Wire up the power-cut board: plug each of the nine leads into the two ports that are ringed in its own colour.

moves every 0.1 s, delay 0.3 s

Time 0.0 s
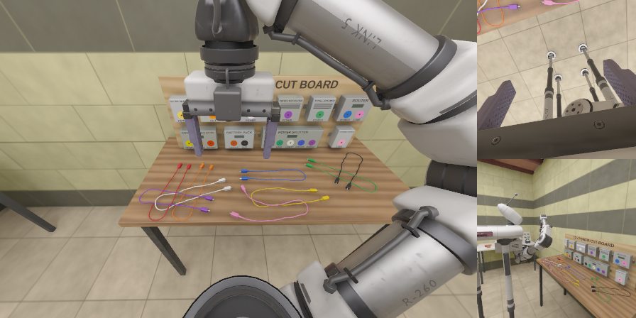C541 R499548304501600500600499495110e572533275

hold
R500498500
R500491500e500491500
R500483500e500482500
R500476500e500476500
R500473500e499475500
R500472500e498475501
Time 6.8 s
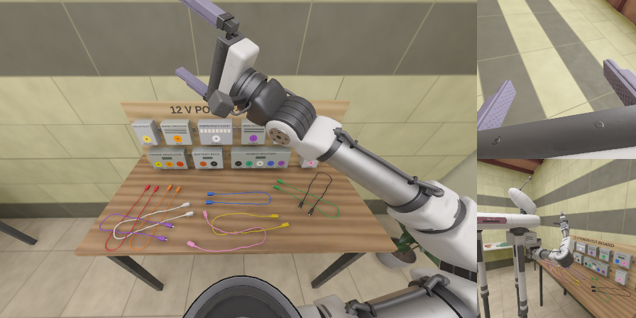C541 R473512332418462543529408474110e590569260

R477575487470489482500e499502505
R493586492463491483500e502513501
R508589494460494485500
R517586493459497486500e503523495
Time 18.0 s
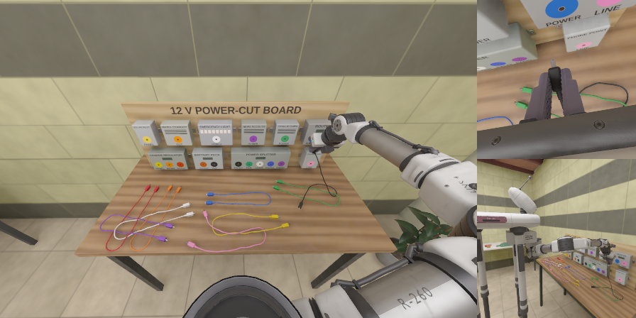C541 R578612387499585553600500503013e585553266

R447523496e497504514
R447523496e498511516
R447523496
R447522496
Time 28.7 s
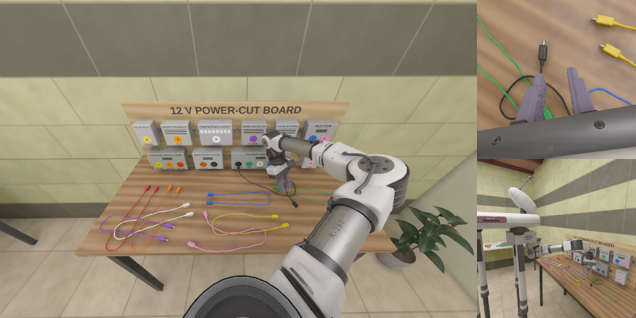C541 R556641356531586460421500439027e570562300

R512506501
R506503501
R502502500501500500500
R500500500
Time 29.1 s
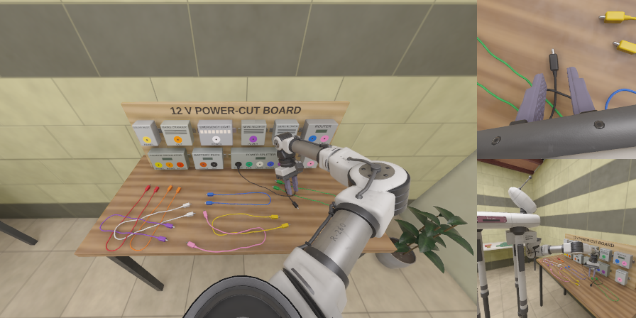C541 R563645356525586457414500449027e572566299

hold
hold
hold
R503507495500499500503
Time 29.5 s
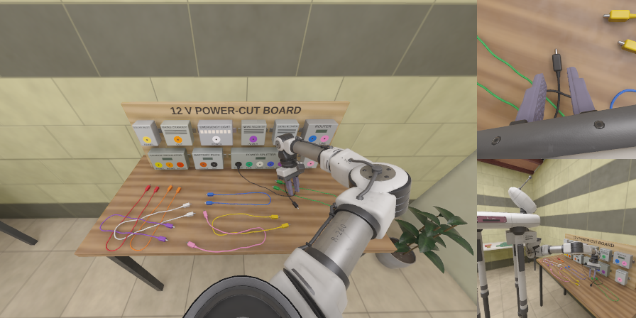C541 R563645356525587457414500449027e572566299

R506514490
R508521487499498500500
R508524487e506508494
R505525490500498500500e504509497
R503523495e501509501
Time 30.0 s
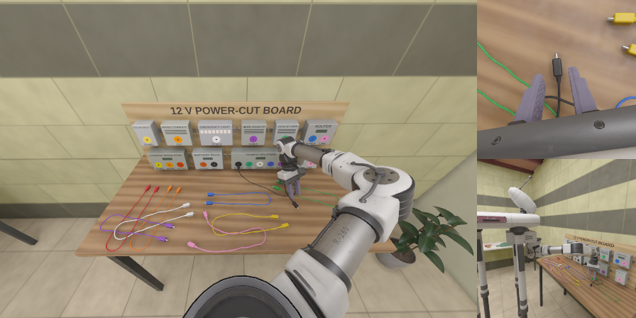C541 R565650353526587457415500448030e574568297

R501517499e500509502
R500511500
R500505500
hold
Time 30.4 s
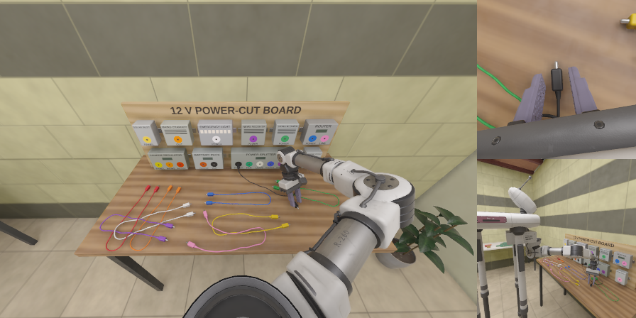C541 R567659350527587458416500446030e575571296

R500500500
R500500500500500499470
hold
R500500501500500500500
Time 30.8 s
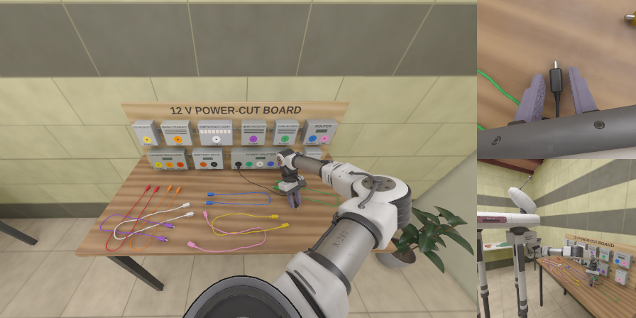C541 R567661350527587458416500446030e575572296

hold
R500500500
hold
hold
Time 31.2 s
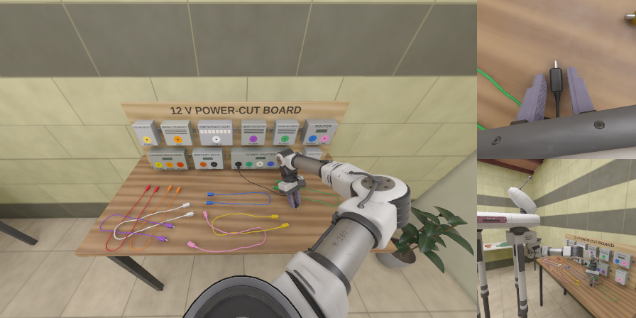C541 R567661350527587458416500446014e575572297

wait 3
R500491500
R499480499
R496468494500498500500
R492460487499494500500e504470485
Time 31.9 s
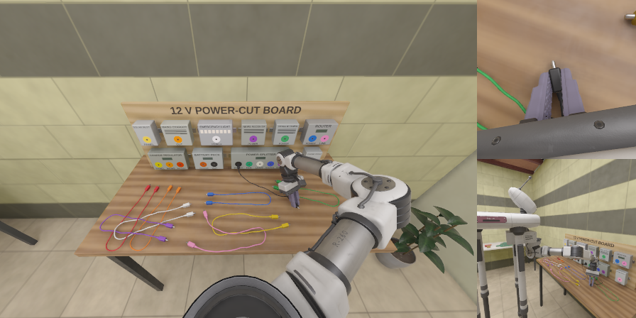C541 R567661350527587458416500446013e575572296

R487457481500489500500e504464481
R483460477500484500500e503465479
R482466477499482500500e502470480
R482471481499481500500e500474483
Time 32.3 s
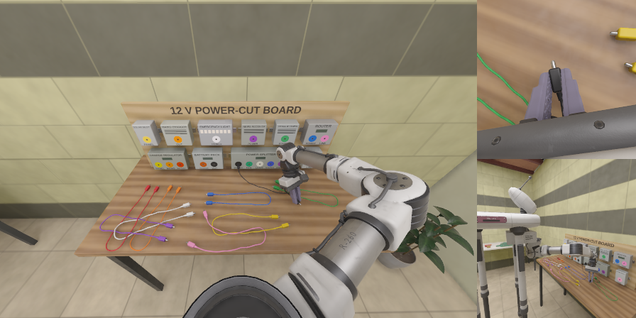C541 R565647347530587460419500441013e577560290

R481474484499481500500e498476486
R480475485499481500500e498480487
R478476486499481500500e503492488
R476477488500481500500e504498490
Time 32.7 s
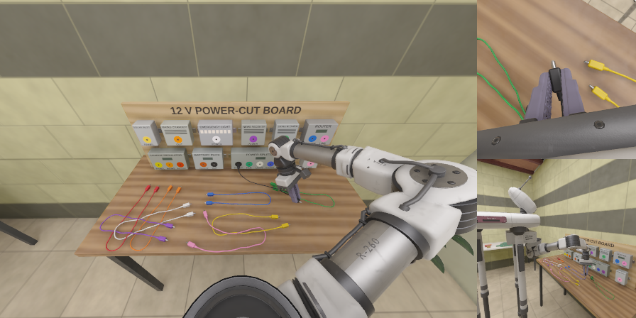C541 R557633338539587469437500422013e577549283

R474479492500481500500
R472480496500480499500
R470483502499480499500
R469486506499481500500
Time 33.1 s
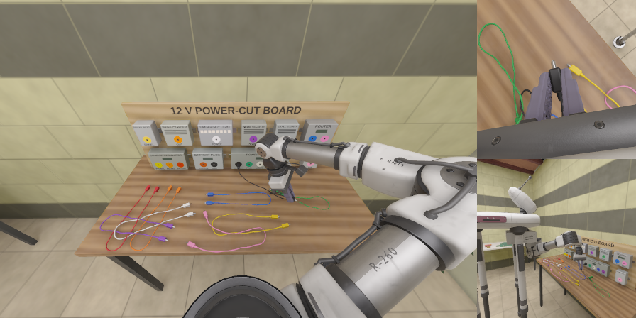C541 R548623333546586481461500408013e577545279

R469489510500481500500
R468490513500480500500e487494516
R469493516500480500500e489501519
R470496518500481500500e494515523
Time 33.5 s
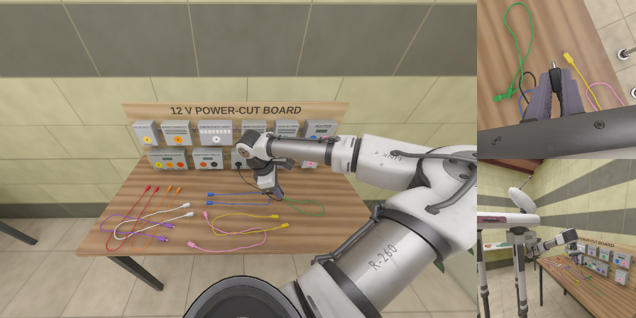C541 R536616334551586494488500401013e573542283

R471499519500481500500e494517523
R471500520500481500500
R471501520500481500500
R472503521501480500500
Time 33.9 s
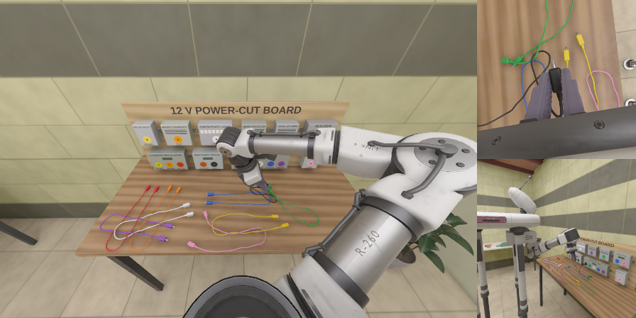C541 R523614341550586508517500401013e569546293

R473505522501480500500
R473506522500480500500
R473508521500481500500e489505515
R474509521501481500500e490505513
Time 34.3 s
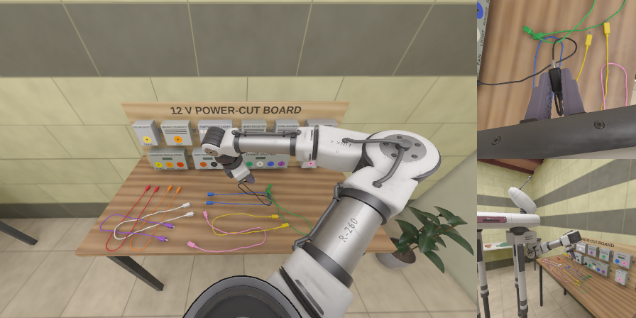C541 R511615349546586522544500410013e564548300

R474511521501480500500e491507512
R474513521500480500500e492509512
R475514520500480500500e493510511
R475515519501481500500e493511511
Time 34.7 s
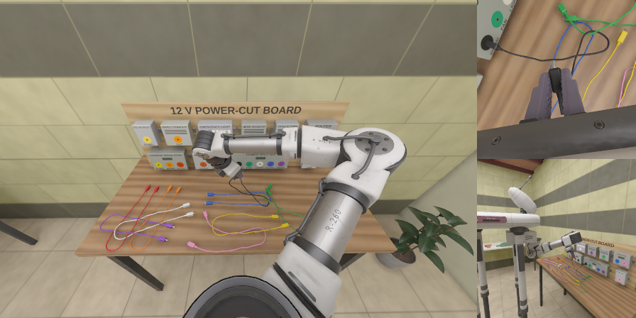C541 R500618358539586534567500426013e560551306

R476517518501480501500e495513509
R476518518500480501500e495513509
R477519518500481500500
R478520518501481500500
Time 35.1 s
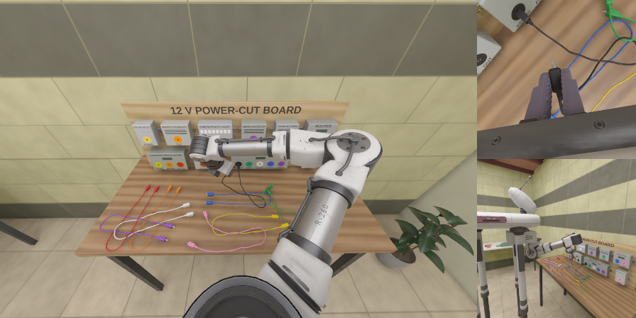C541 R489624366528585544585499448013e556555311

R478522519501480500500
R478523520501480500500
R475527525500482500500e489518512
R475529529500484500500e484518514
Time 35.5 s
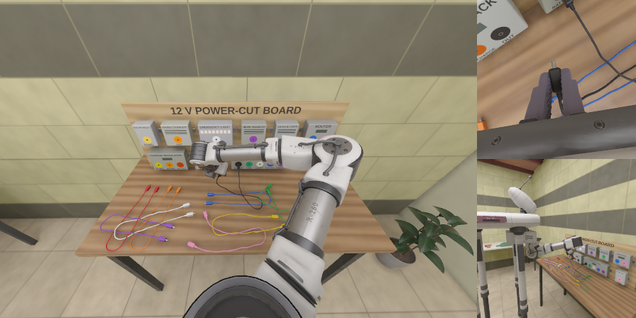C541 R480633374514585550596500474013e554562315

R480524531500489500500e484517513
R488515529501494501500e487515510
R494506522e491507506
R498502514e493502504
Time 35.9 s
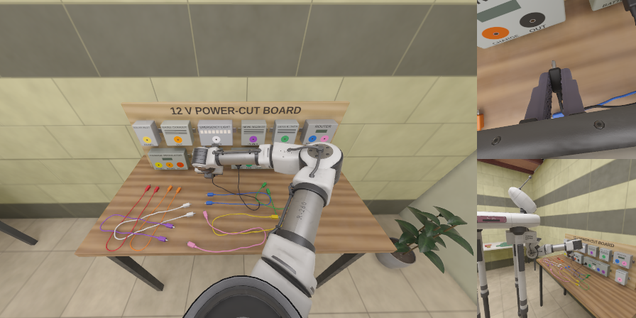C541 R470644385501586552600499498013e548570321

R500500507500500500500e496500502
Re500500500
hold
hold
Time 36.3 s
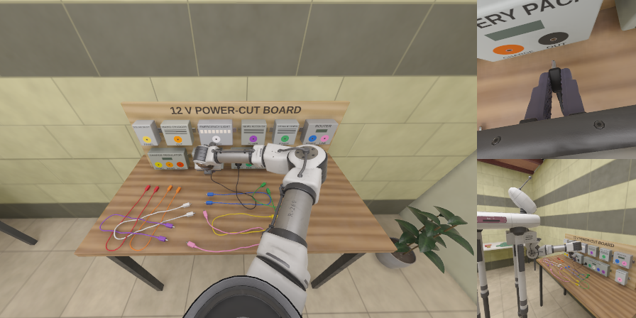C541 R468647393499585552600500502013e545571322

R503499505
R505499509499500500500
R504500511
R501500509
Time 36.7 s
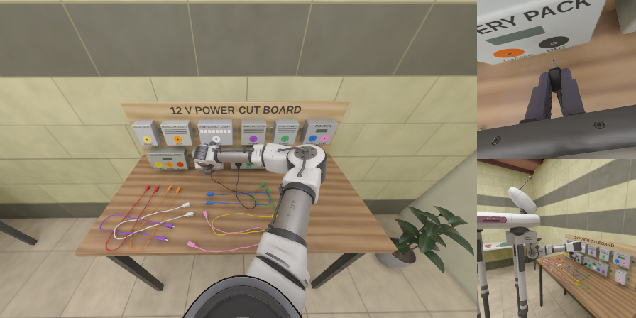C541 R468646393499585552600500502013e545571322

R500500508
R500500508
R500500509
R500500509
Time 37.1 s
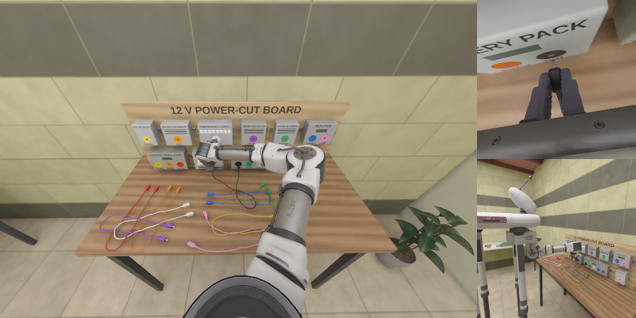C541 R469646398499586551600500502013e544572323

R500499509
R500498508
hold
hold
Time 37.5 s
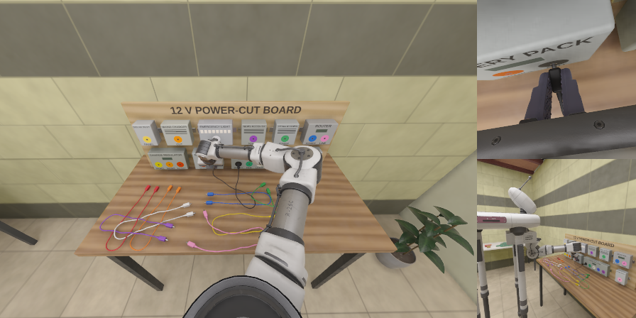C541 R469647400499586550600500502013e543573324

R500499502
R500500501502500500514
hold
hold
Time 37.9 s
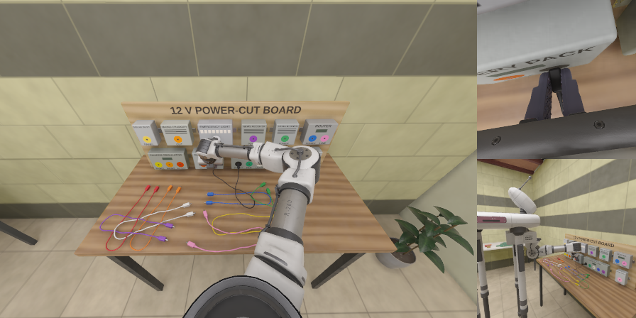C541 R469647401499587550600500502013e543573324

hold
hold
hold
R500499498
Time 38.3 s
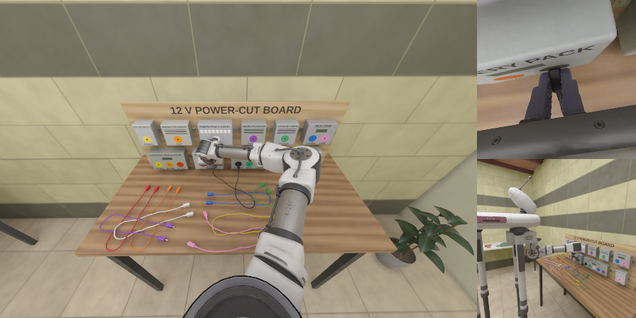C541 R469647401499586551600500502024e543574324

R500494493
R500487486e505487496
R500481474e511483492
R500479463e515482489
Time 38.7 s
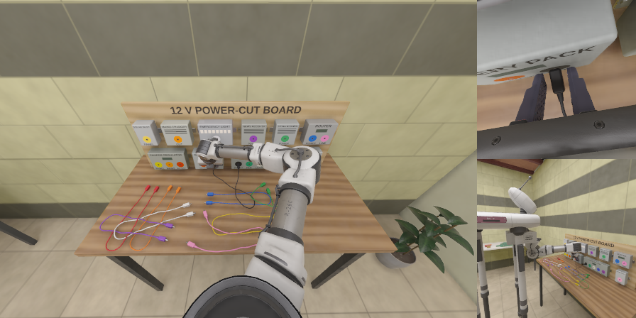C541 R469646401499586551600500502027e544573323

R499485454500497500500e519484486
R499493448499493500500e519487485
R499501446499489499500e521492484
R499504445499486499500e522495483
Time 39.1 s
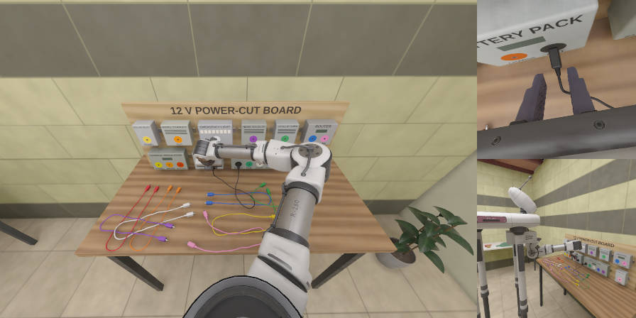C541 R469639389499586552600500502027e549566319

R499508445499484500500e522498482
R498509446499484500500e521499483
R498511446499485500500e518501485
R498511447499485500500e515502486
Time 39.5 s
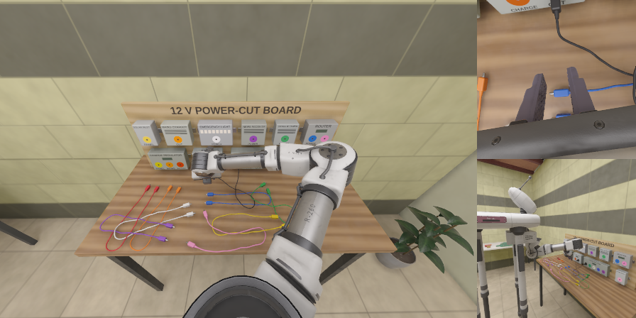C541 R468639366491586550598499519027e559563312

R499510454499488500500e511503489
R500509464499492499500e507503494
R499506476499496500500e504503497
R499504486500498500500
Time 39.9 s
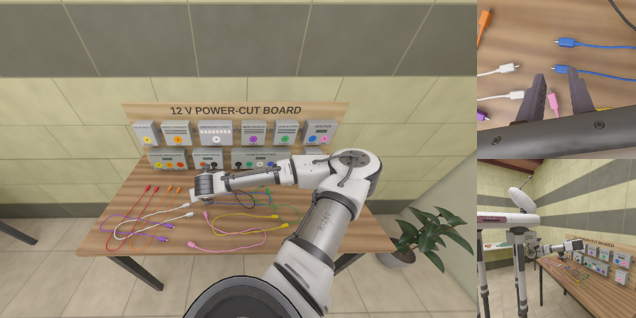C541 R468643344480586546592500540027e565564306

R500502494
hold
R500500500
hold
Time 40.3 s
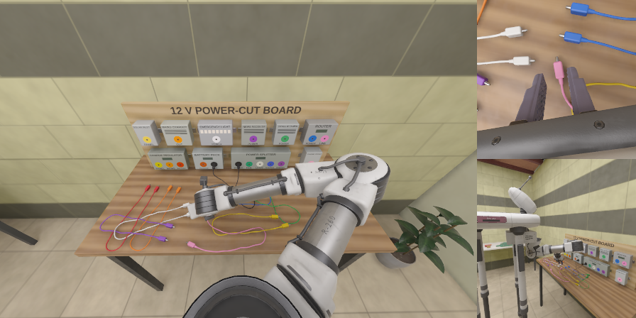C541 R467645335478586545589500545027e566565306

R500501501
R499507504
R497514507499501500500
R496521509499502500500
R496526509500502500500
R498526506e494519508
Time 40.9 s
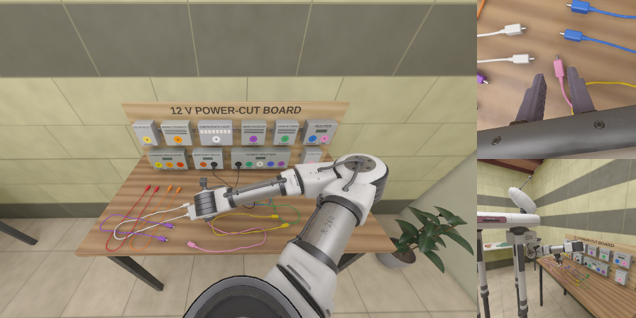C541 R467647336478587545589500545027e565568307

R499522503
R500515500
R500510500
R500505500
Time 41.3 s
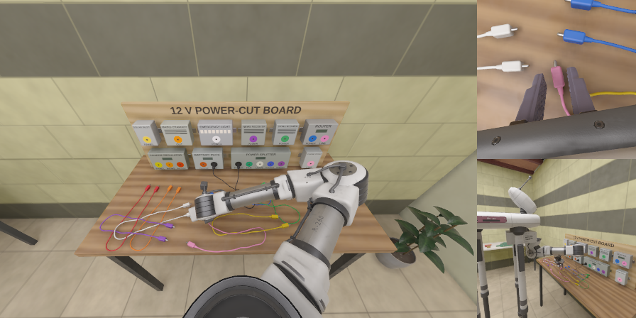C541 R466657339479587545590500543027e563576310

hold
R500500500
R500500500500500500473
hold
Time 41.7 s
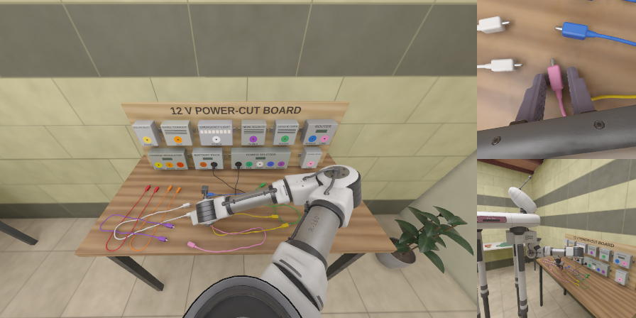C541 R466661339479587545590500543027e563578311

hold
hold
hold
hold
hold
